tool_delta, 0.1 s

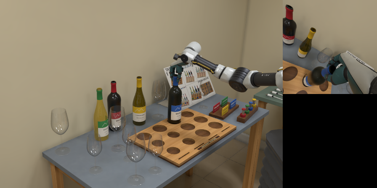R 202 696 1865, 0 100 0, -59 0 81, 19, tips 16 32 126, 23 68 126, 3 65 125, -10 40 66, -22 39 60. Base. Camera 989, 0 39 92, 100 0 0

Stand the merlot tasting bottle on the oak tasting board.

R500500503500500500485t501525491i498487496m502488495r500500500l500500500 B500500500
